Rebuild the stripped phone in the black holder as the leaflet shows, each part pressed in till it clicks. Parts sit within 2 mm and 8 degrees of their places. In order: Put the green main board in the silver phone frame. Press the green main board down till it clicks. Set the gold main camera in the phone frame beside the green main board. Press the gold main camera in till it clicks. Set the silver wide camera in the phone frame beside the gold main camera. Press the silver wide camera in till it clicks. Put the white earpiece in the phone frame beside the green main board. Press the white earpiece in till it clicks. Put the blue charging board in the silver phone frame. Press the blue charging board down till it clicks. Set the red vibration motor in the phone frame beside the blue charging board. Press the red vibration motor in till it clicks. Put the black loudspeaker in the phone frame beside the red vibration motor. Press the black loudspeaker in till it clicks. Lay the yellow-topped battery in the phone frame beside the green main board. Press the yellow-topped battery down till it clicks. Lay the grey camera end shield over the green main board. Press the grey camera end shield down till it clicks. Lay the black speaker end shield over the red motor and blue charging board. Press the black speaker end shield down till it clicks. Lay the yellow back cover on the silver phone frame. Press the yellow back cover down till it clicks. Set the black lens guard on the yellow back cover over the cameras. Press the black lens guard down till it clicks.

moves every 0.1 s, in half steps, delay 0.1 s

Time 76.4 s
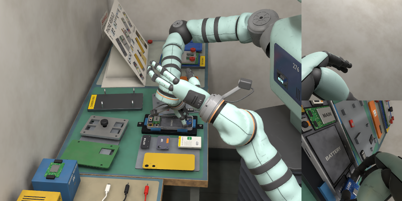C532 R521713545541590486510511599014t514520591i514556592m505538554e521646594 L505608449464483592583539540081t513510603i518411604m503411605e584677391

R501504501499496479500
R501508501500498492500
R501508501
hold
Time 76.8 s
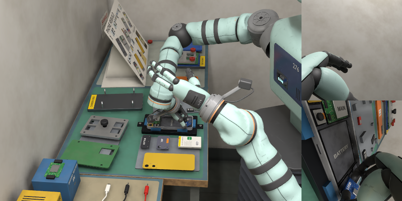C532 R522715545554583485509511599014t514520591i514556592m505538554e520648592 L505608449464483592583539540081t513510603i518411604m503411605e584677391

hold
hold
R504496501501500501500
R506494500503498506500
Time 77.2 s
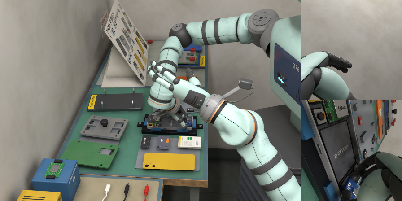C532 R522715545553583485509511599014t514520591i514556592m505538554e520648592 L505608449464482592583539540081t513510603i518411604m503411605e584677391

R510494499509492514500
R513494499514488520500
R510498499513492516500
R504502499507496507500
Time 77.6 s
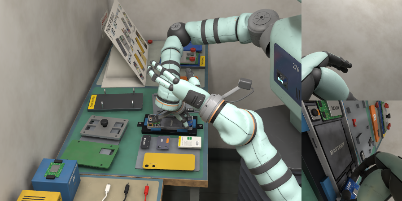C532 R523715545545589495502505600014t514520591i514556592m505538554e519646590 L505607449464483592583539540081t513510603i518411604m503411605e584677391

hold
hold
R503498503500502508500
R501496501500506520500
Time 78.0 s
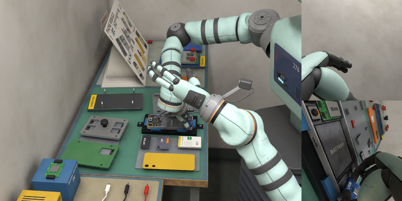C532 R523715545542590497501503600014t514521590i514557592m505538554e518646588 L505608449464482592583539540081t513510603i518411604m503411605e584677391

R500494503499510530500
R499492504499512538500
R500494503499512541500e509502514
R501498501497512540500
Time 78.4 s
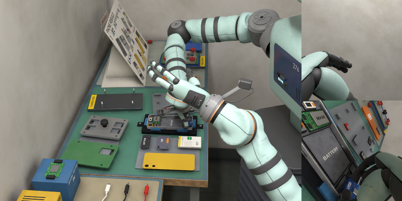C532 R522715545519598494508505600014t514521591i514557592m505538554e519645591 L505608449464483592583539540081t513510603i518411604m503411605e584677391

R501500501497510537500
R501502501497508531500
R500504500499506518500
R501506501
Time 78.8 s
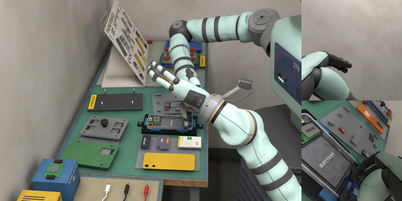C532 R521715546493599492513509599014t514521591i514557592m505538554e521645593 L505608449464482592583539540081t513510603i518411604m503411605e584676391

R503504500500500503500
hold
hold
R500498500497498497500
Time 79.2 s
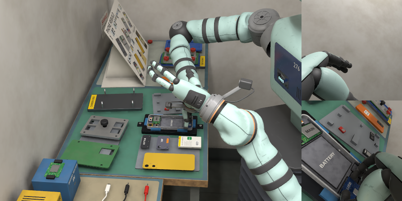C532 R521716546491599492514509599014t515520591i514556591m505538554e521646593 L505607449464482592583539540081t513510603i518411604m503411605e584676391

hold
R500498500496500499500
R501500499
R501500499
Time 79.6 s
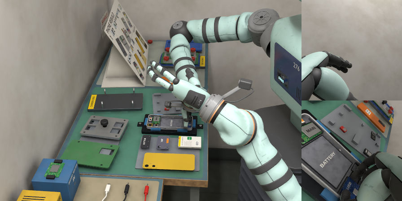C532 R521716545492599489514512598014t515520591i514556592m505538554e521646594 L505608449464483592583539540081t513510603i518411604m503411605e584676391

hold
R501500501
R501500501
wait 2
Rt500502499i501497499
Rt500501500i500499500
Rt500499500i500501500
Rt500498500i500502500
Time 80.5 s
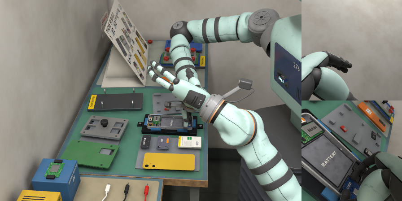C532 R521716545492599489514512598014t515521591i514556592m505538554e521647594 L505608449464482592583539540081t513510603i518411604m503411605e584676391

Rt500497500i500503500
hold
Rt499497501
Rt499497501i499501500
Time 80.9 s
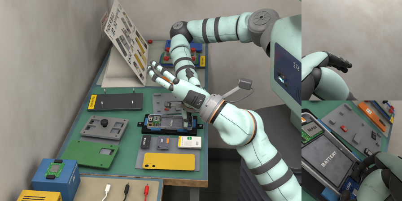C532 R521716545492599489514512598017t515519590i514559592m505538554e521647594 L505608449464483592583539540081t513510603i518411604m503411605e584676391

R503494500i499501500
R503486500
R504478499t500501500i500501500m500499502
R508476500m500499505
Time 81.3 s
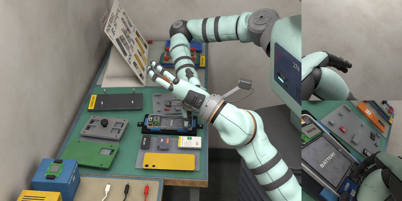C532 R521714545492599489513512598020t514517591i514560592m505537554e521645594 L505608449464483592583539540081t513510603i518411604m503411605e584676391

R508482500m500500505
R504490501t500501500m500500505
Rm500500504
hold
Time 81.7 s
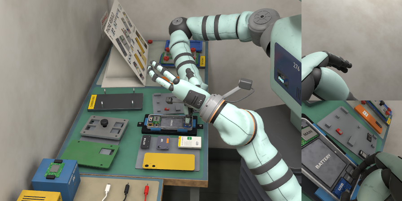C532 R522712545492599489514512598018t514518591i514561592m505537560e520643594 L505607449464482592583539540081t513510603i518411604m503411605e584676391

hold
R503500500503498500500t501505500i501495500m500500501
R503502500506498497500
R501502501504500496500i500495500
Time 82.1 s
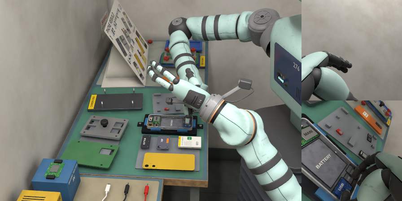C532 R522712545492599491513510599015t514520591i514558592m505537562e520643593 L505608449464483592583539540081t513510603i518411604m503411605e584676391

R500502500504500496500i500495500
R500502500506500497500t500502500i501495500
R501502501506500497500i501494500
R501504501504500496500t500503500i501494500
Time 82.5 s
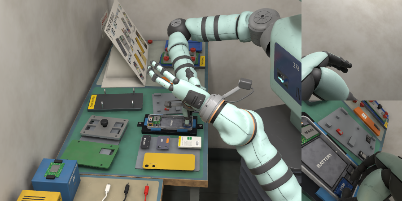C532 R522713545496600495513506599008t515524591i515552592m505537562e519643591 L505608449464483592583539540081t513510603i518411604m503411605e584676391

R501504501504500496500t500503500i501495500
R501502501506500497500t500504499i501494499
R501502501506500497500i500495499
R501508501504500496500t500504500
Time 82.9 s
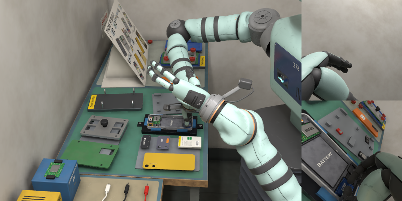C532 R522714545498600499513502599001t515527591i516545592m505537562e518643589 L505608449464483592583539540081t513510603i518411604m503411605e584676391

R503512500t500504500i500498500
R503514500t500504500
R501516501t500504500
R501522501t500503501
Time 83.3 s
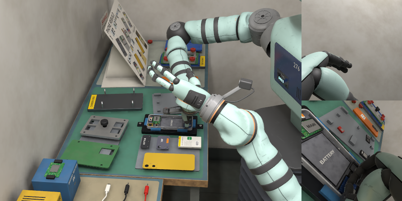C532 R522716545500600500513500599000t515532590i516542591m506537562e518645588 L505607449464482592583539540081t513510603i518411604m503411605e584676391

R501526501t500503501
Rt500503501
R497500503500500500500
hold
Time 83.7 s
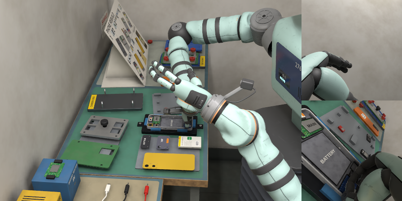C532 R522717545499600499513501599000t515534589i516542590m506537562e518645588 L505608449464482592583539540081t513510603i518411604m503411605e584676391

Rt500499500i500501501
Rt500502499i500499500m500500499
Rt501502499m500500497
hold
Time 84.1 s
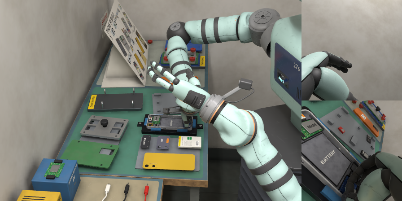C532 R521716545499600500513500599000t514533590i516543590m506537562e518645588 L505608449464482592583539540081t513510603i518411604m503411605e584676391

R501498501i500499500m500500497
hold
R501496501t502512494i502490494
R504488501500500497500t504521485i505482485m500500498
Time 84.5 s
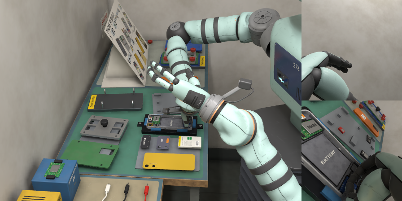C532 R521716545499600500513500599000t515534590i516542591m506537559e518645588 L505608449464482592583539540081t513510603i518411604m503411605e584676391

R508478503t505525478i506478478m500500497
R510474501t505525478
R508476500i506477478m500500497
R506486500t505525478
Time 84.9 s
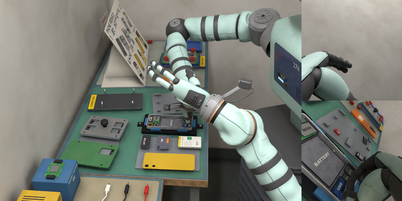C532 R523712545500600500513500599000t515535590i516542591m506537556e518641588 L505607449464482592583539540081t513510603i518411604m503411605e584676391

hold
Rt504519486i504484486m500501499
Rt502513491i503489491m500500498
Rt502511492i503491492m500500498
Rt502510492i503492493m500500498
R500498506t502509493
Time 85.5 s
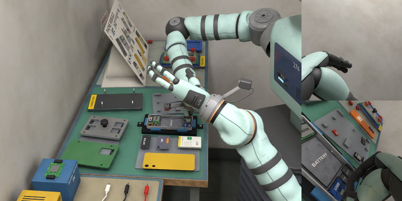C532 R523711545501600500513500599000t514535590i516542591m506537552e517640588 L505607449464483592583539540081t513510603i518411604m503411605e584676391

R493498516t501502496i501499497m500500502
R484496533500502500500t500491499i500510500m500499507
R472496559t500485502i499516502m500498508
R461498579501502501500t499486502i498514503m499500508
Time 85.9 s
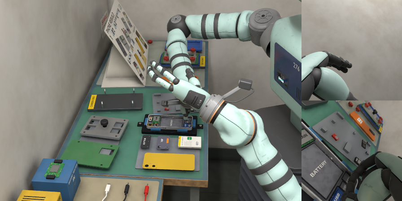C532 R520711551501600500514500599000t515531588i516547590m506536556e519640591 L505608449464482592583539540081t513510603i518411604m503411605e584676391

R456498589501504501500t500493501
R456498586i499502500
R465500572t500501500i500499500
R475502554
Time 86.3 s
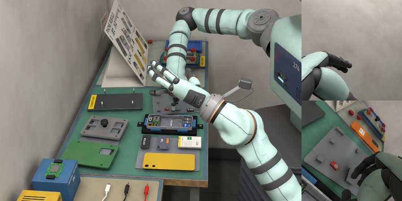C532 R511711569501600500516500599014t514521590i514558592m505537562e528638607 L505607450464483592583539540081t513510603i518411604m503411605e584676391

R480506537i500499500
R487508524t500501500e514514514
R496502513i500499499
Rt500501500
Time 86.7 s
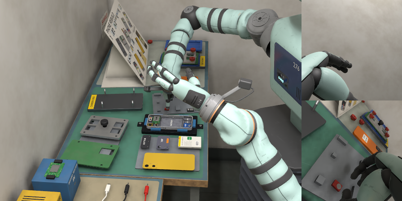C532 R507713577501600500516500599012t514522590i515557592m505537562e533639612 L505607449464483592583539540081t513510603i518411604m503411605e584676391

Ri500499500
R503498497500502500500t500501500i500499500
hold
hold
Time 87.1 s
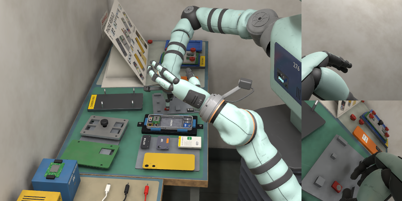C532 R507713577500600500517500599011t514523590i515556592m505537562e533639612 L505608449464483592583539540081t513510603i518411604m503411605e584676391

R499504501499498501500
R494514503
R493518501
R494516500
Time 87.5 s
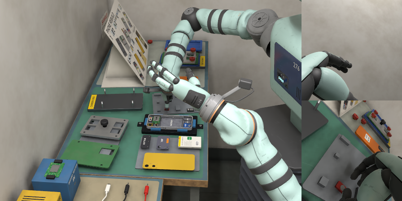C532 R505716577500600500516500599011t514523590i515556592m505537562e533641612 L505607449464483592583539540081t513510603i518411604m503411605e584676391

R497514500501498501500
R500512500
R503506500
hold
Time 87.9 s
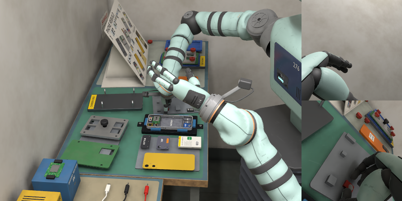C532 R505719577500600500515500599011t514523590i515556592m505537562e533644611 L505608449464483592583539540081t513510603i518411604m503411605e584676391

hold
Rt500502500i500497500
Rt500504500i500495500
Ri500495500
Rt500503500i500495500
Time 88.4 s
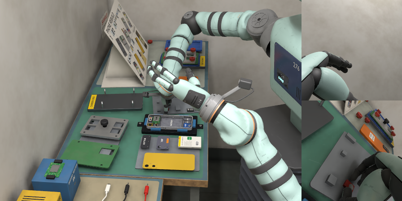C532 R505719577500600500515500599007t514525590i515553592m505537562e533644611 L505608449464483592583539540081t513510603i518411604m503411605e584676391

Rt500502500i500495500
Rt500502500i501495500
Rt500502500i501495500
Rt500499500i500498499
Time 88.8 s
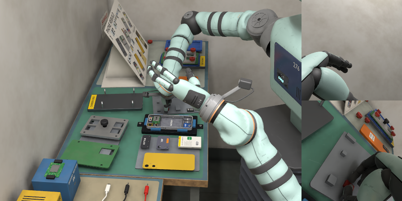C532 R505719577500600500515500599002t515528591i515548592m505537562e533644611 L505607449464483592583539540081t513510603i518411604m503411605e584676391

Rt500502498i500497497m500500499
Ri501496497m500500497
R500496500t501505498i501496498
R501486499m500500497
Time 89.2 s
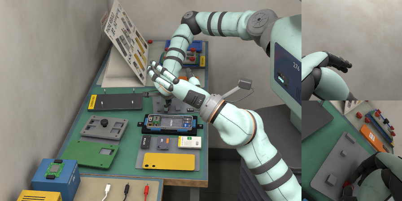C532 R505719577500600500515500599003t514527590i516547591m505537560e533644611 L505608449464483592583539540081t513510603i518411604m503411605e584676391

R503474500m500500497
R503470500500504500500
R504472499500512500500m500500497
R507482490500528500500
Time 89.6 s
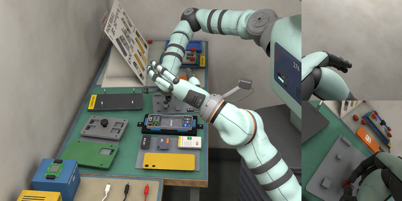C532 R505714577499600500519500598002t515527591i516547592m505537556e532640612 L505607449464483592583539540081t513510603i518411604m503411605e584676391

R511492486500546500500
R514496480500564500500
R517496477500576500500m500501499
R518496476500580500500
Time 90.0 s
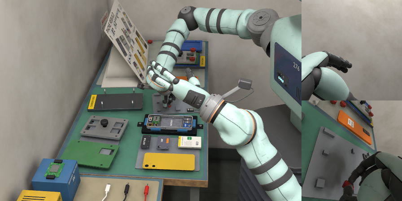C532 R507713574499600500554500584002t515527591i516547592m505537555e530638609 L505608449464483592583539540081t513510603i518411604m503411605e584676391

R518496476500582500500
R518496476499582499500
R518496476497582500500
R518496476499582501500
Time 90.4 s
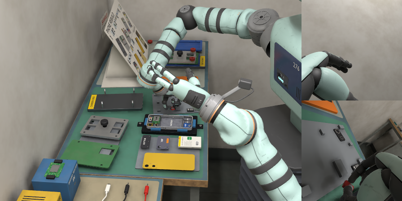C532 R511713567500600500596500528003t515527591i516547592m505538554e529636608 L505608449464483592583539540081t513510603i518411604m503411605e584676391

R520496477500580500500
R518496479500580500500
R518496476499582501500
R518496476499582501500
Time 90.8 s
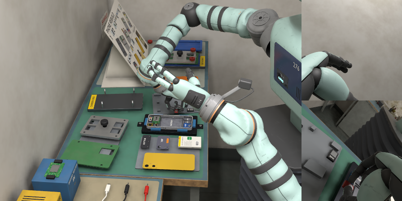C532 R514713563500600501597501475003t515527591i516547592m505538554e533636612 L505608449464483592583539540081t513510603i518411604m503411605e584676391

R520496477497580500500
R520496477497580500500
R518496476499582501500
R518498476499582501500e537472528
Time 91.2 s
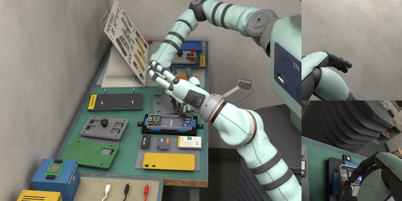C532 R518712557501600501557501418003t515527591i516547592m505538554e543633622 L505607450464483592583539540081t513510603i518411604m503411605e584676391

R518496476499580501500e534474523
R518496479501576501500e528480517
R518498482500568503500e520478511
R514496483499550501500e511488506
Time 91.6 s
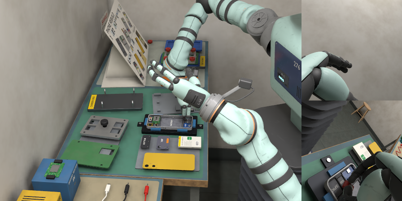C532 R522713552500600501502501400003t515527591i516547592m505538554e549627626 L505608450464483592583539540081t513510603i518411604m503411605e584676391

R510494487497532500500e508494506
R506496494497516500500e503500500
Re497498497
hold
